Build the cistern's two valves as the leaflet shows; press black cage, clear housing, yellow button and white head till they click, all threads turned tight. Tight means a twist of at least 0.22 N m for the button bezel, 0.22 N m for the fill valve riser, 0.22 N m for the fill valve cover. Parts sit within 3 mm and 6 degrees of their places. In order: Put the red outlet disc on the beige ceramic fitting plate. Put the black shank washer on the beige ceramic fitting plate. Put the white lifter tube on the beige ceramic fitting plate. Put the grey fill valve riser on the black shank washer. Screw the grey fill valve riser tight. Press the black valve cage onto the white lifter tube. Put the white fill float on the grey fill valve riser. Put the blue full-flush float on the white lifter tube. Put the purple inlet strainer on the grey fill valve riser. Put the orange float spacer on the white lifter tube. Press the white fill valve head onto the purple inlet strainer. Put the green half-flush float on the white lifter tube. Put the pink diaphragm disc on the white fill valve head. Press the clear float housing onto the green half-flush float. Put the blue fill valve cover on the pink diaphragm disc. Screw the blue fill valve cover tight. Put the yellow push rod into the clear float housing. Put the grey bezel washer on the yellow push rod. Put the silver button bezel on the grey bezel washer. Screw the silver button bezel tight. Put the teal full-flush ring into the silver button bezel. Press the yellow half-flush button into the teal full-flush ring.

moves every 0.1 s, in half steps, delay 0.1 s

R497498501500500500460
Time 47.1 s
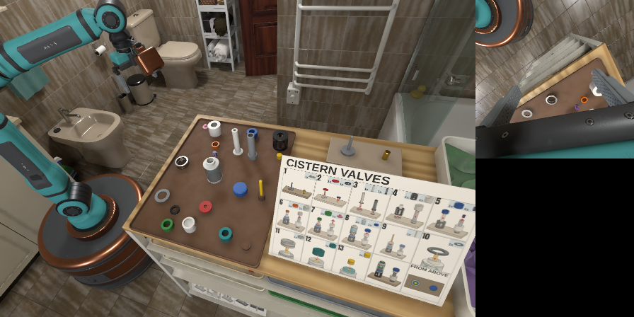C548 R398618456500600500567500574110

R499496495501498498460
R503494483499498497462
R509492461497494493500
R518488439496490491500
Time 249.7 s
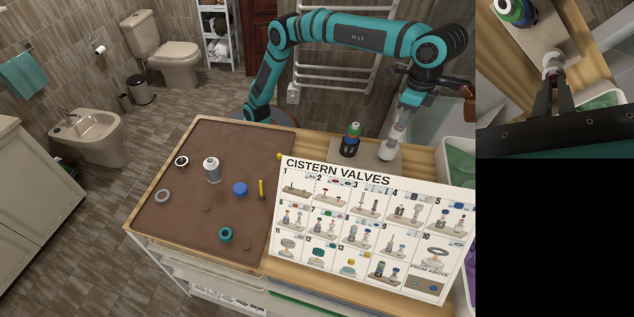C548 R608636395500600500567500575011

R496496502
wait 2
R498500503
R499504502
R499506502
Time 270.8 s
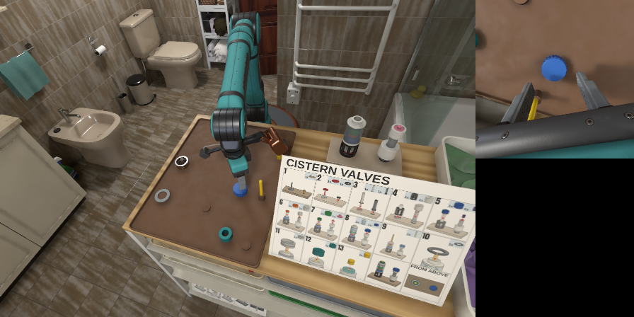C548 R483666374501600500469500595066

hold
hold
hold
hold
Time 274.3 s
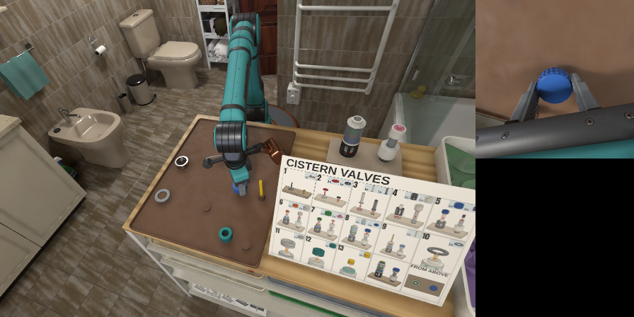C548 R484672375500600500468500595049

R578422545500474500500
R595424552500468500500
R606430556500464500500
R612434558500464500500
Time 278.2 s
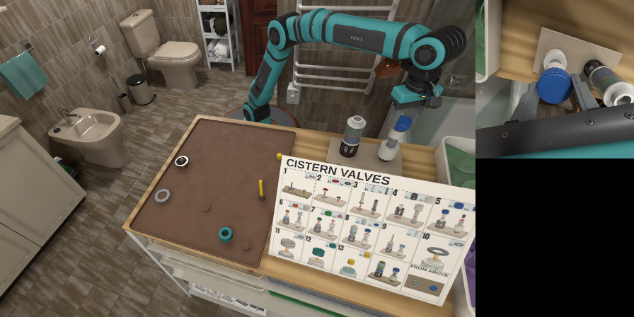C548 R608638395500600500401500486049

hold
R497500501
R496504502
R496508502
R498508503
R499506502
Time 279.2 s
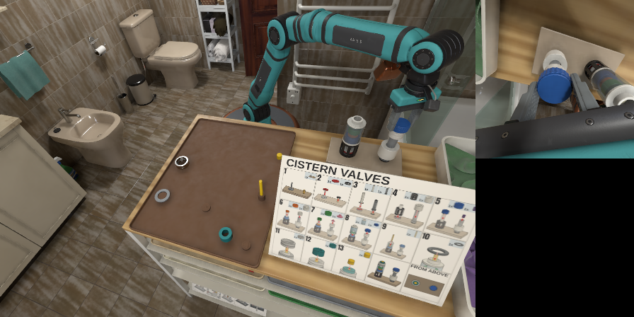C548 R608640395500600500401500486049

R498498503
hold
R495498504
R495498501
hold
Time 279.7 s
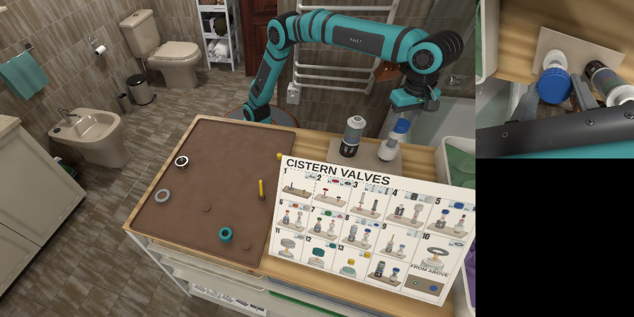C548 R608640395500600500401500485049

R496496500
R498496499
R499498502
R499502502
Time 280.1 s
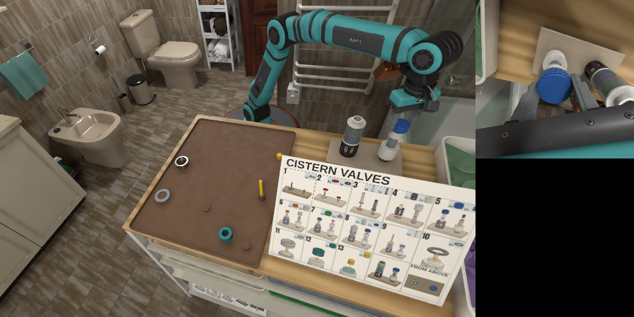C548 R608640395500600500401500485049

R498504503
R498504503
R496502502
hold
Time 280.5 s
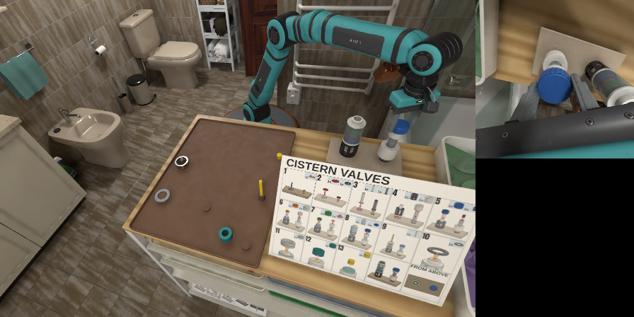C548 R608641395500600500401500486049

hold
R497502501502546501500
R497504501502592501500
R499504502500630500500
R499504502500640500500
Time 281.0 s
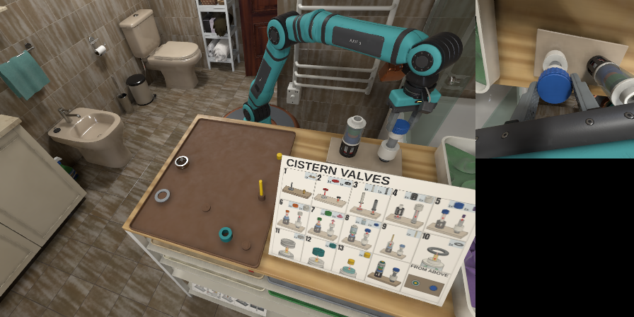C548 R608641395500600500401500516049

R497504501500642500500
R497504501500642500500
R497504501500642500500
R497504501500642500500
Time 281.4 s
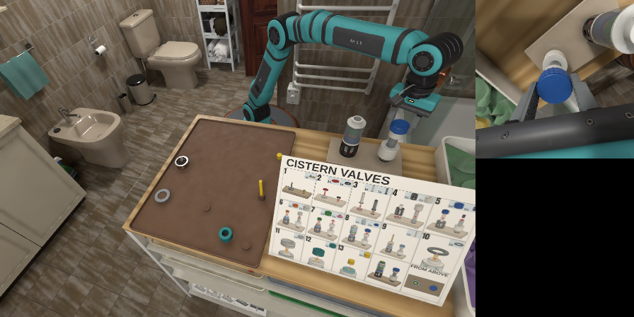C548 R608641395500600500446500584049

R497504501500642500500
R497504501500642500500
R497504501500642500500
R497504501500642500500
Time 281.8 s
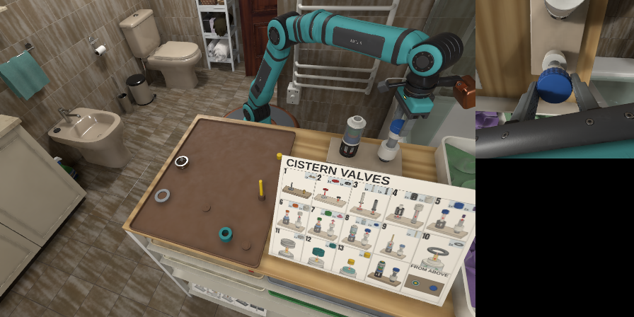C548 R608641395500600500526500597049

R497504501500642500500
R499504502500642500500
R499502502499642502500
R499502502499642502500
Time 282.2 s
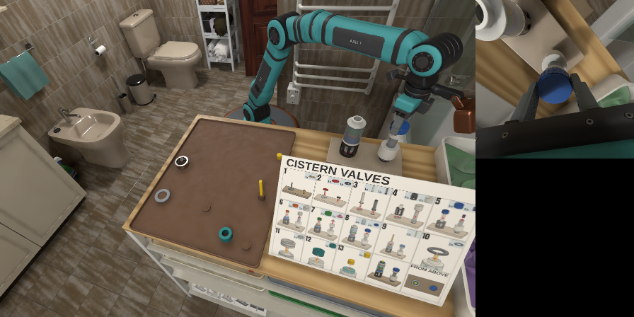C548 R608642395500600501589500545049

R499502502500642500500
R497502501500642500500
R497502501500642500500
R497502501500642500500
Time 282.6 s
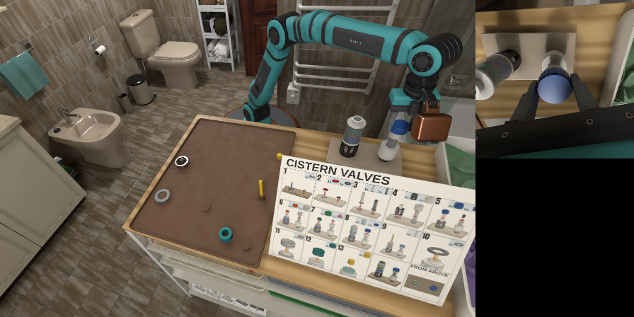C548 R608642395500600500597500474049

R499502502499642502500
R499502502500642500500
R499502502500642500500
R497502501500642500500
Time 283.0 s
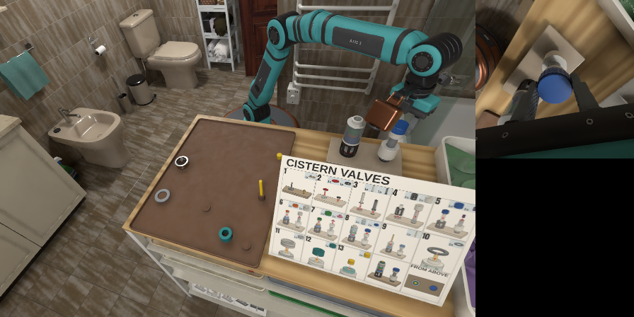C548 R608642395500600500536500407049

R497502501500642500500
R497502501500634500500
R497500501500596500500
R497498501
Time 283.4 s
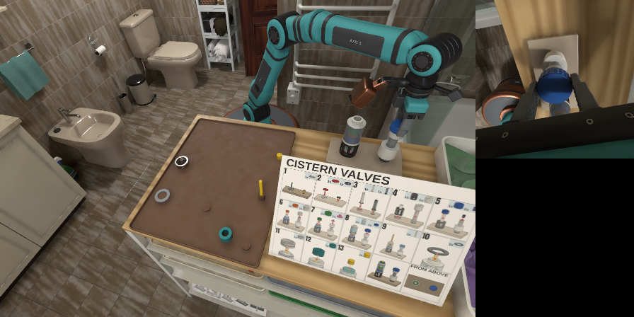C548 R608642395500600500457500410049

R497498501500518500500
R497498501500504500510
hold
hold
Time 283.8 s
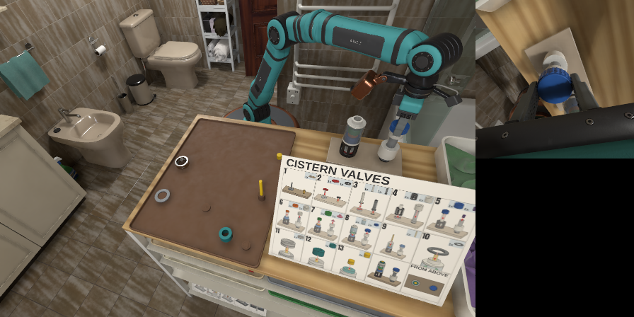C548 R608642395500600500445500416058

R498496503
hold
hold
hold
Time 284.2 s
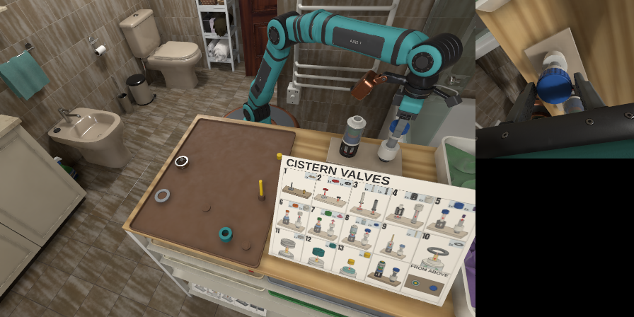C548 R608642395500600500445500416059

R496478502
R496462502
R496458502
R499472502500492500500
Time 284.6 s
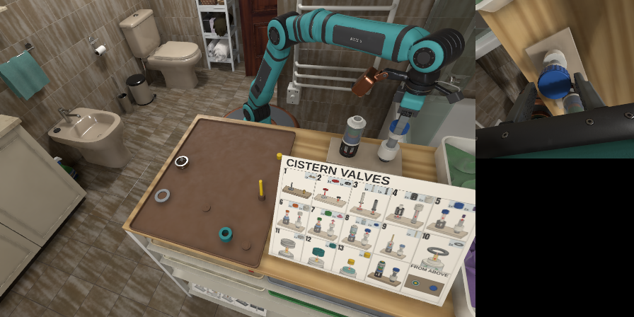C548 R608637395500600500445500416059

R499486502500454500500
R499494502500410500472
R497496501500376500500
R497496501500362500500
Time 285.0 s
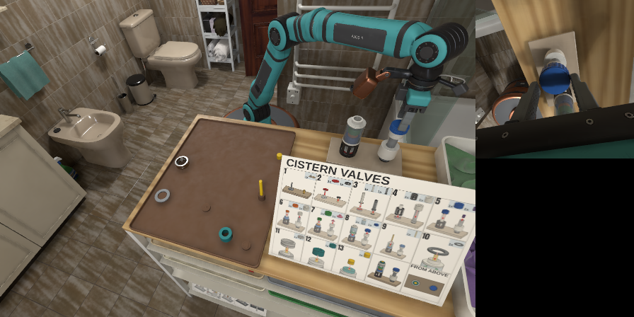C548 R608636395500600500483500401031

R497496501500358500500
R498496503498358499500
R498496503498360499500
R498496503498360499500
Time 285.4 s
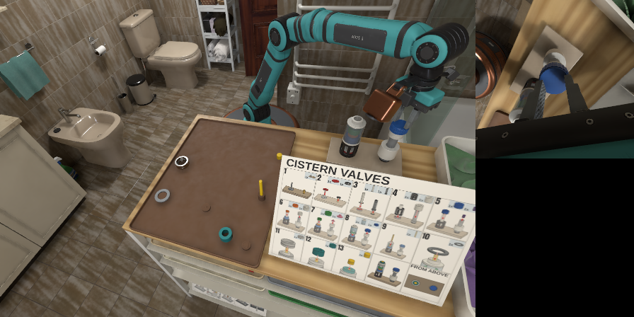C548 R608636395500600500554500416031

R497498501500360500500
R497498501500360500500
R497498501500360500500
R496496502498360499500
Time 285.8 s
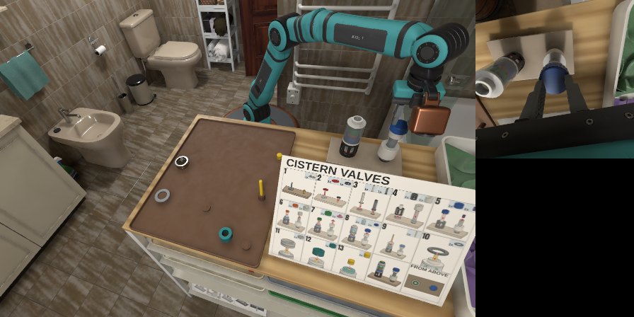C548 R608636395499600500600501494031

R496496502499358497500
R496496502501358498500
R499498502501360498500
R499498502500360500500
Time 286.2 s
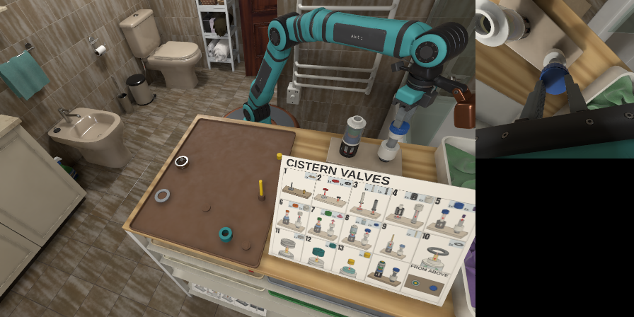C548 R608636395500600500578500562031

R499496502500360500500
R496496502500360500500
R497496501501360498500
R497498501501360498500
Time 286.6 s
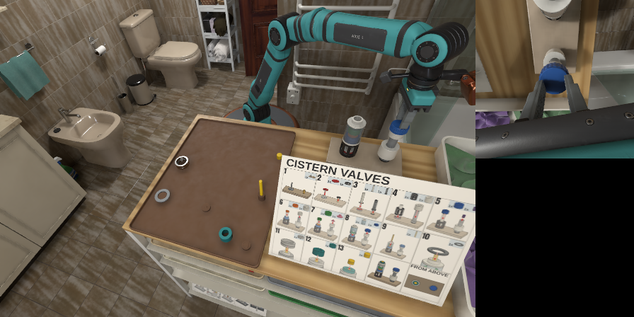C548 R608636395500600500496500600031

R497496501501358498500
R498498503500358500500
R498498503500360500500
R498498503500360500500
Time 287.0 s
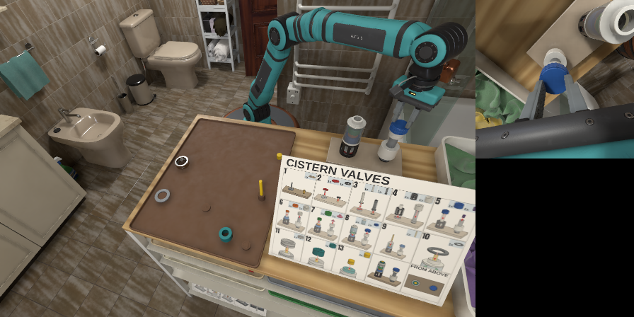C548 R608636395500600500423501564031

R497496501502360501500
R497498501501366503500
R497506501499406502500
R499514502500458500500
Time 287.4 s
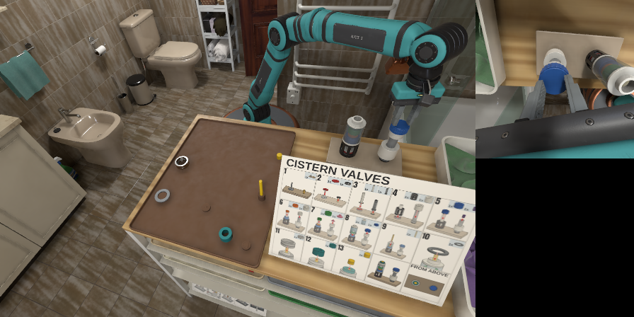C548 R608636395500600500400500498031

R499512502500532500500
R499510502502590501500
R499510502502628501500
R499510502500640500500
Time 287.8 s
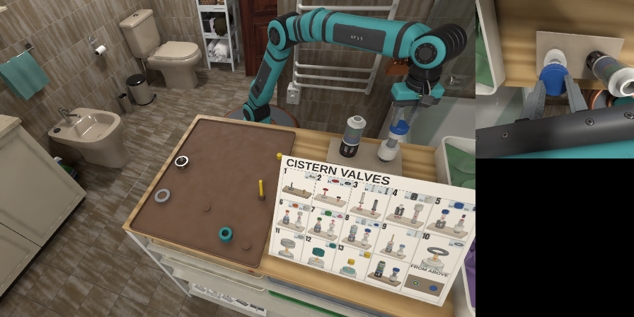C548 R608637395500600500403500526031

R499510502500644500500
R499510502501644498500
R499510502501644498500
R499510502501644498500
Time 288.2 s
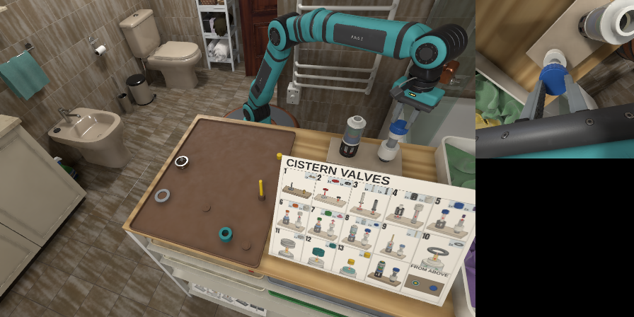C548 R608637395500600500455500589031

R500510500500644500500
R500510500500644500500
R500510500500642500500
R500510500498642499500
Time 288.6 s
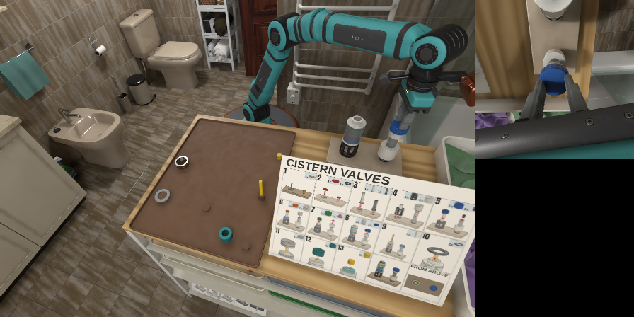C548 R608637395500600501536500593031

R498510499498642499500
R497508501498644499500
R497508501500644500500
R497508501500644500500
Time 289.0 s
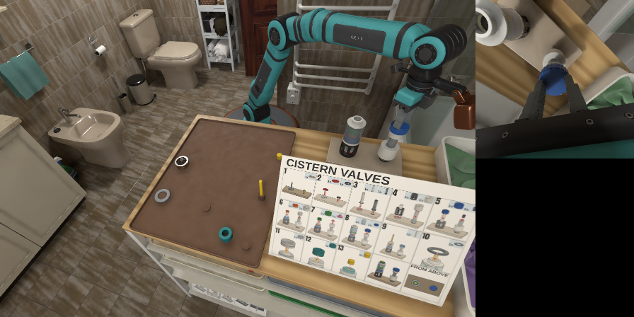C548 R608637395500600500593500536031

R499508502500644500500
R499508502500644500500
R499508502500644500500
R497508501502642501500
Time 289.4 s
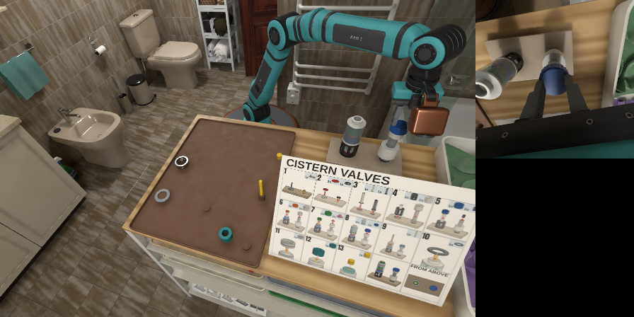C548 R608637395501600500589499455031

R497508501502642501500
R497508501502644501500
R497508501502644501500
R497508501502644501500
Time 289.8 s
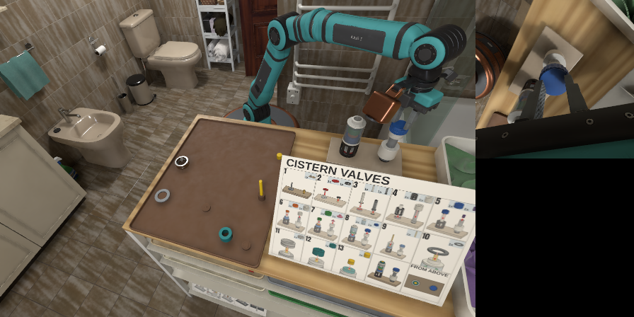C548 R608637395501600500526500403031

R497508501502642501500
R499508502500636500500
R499508502500598500500
hold
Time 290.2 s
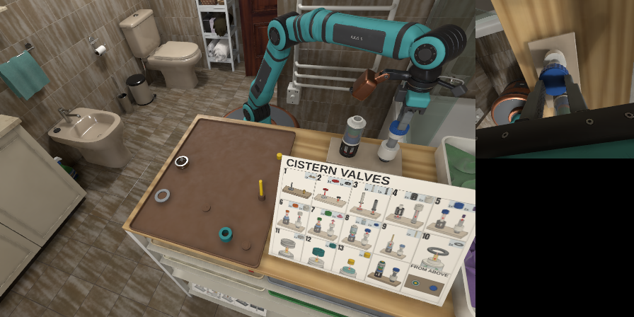C548 R608637395500600499451499413031

hold
hold
hold
R497500501
R496492502502494501500
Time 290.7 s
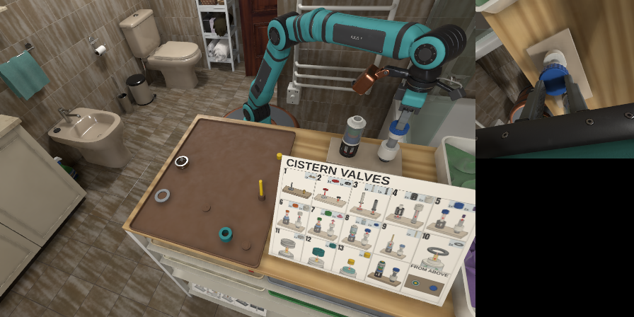C548 R608637395500600500445500416031

R496490502500456500500
R496490502500410500500
R496492502500376500500
R498496503500362500500
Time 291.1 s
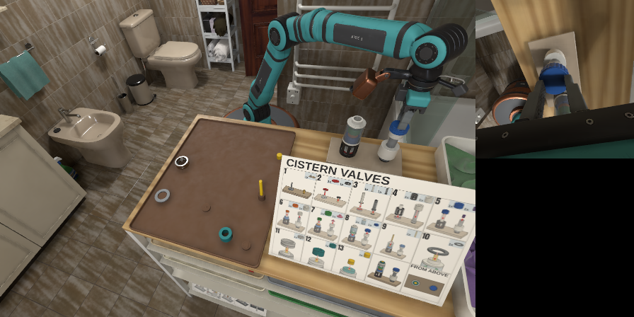C548 R608636395500600500483500401031

R499498502500360500500
R498496503498358499500
R496496502498358499500
R496496502498358499500
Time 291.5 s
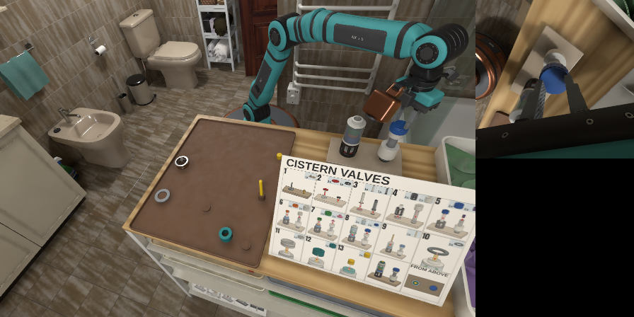C548 R608636395500600501554501416031

R497496501498360499500
R499498502500360500500
R499498502500360500500
R498498503500360500500
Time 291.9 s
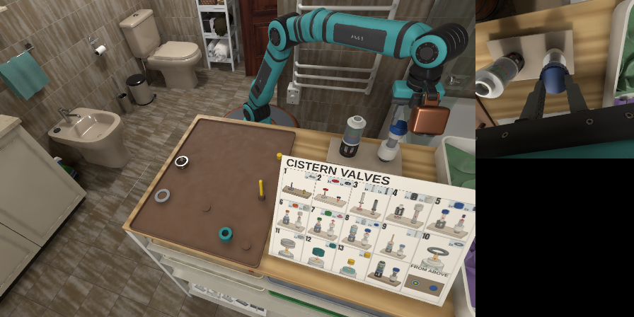C548 R608636395499600500600501494031

R496496502499360497500
R496496502499360497500
R497496501501358498500
R497498501500358500500
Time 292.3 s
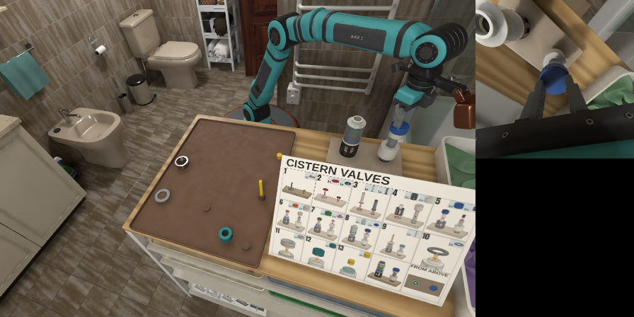C548 R608636395500600500571500570031

R497498501500360500500
R496496502500360500500
R496496502501360498500
R499496502501360498500
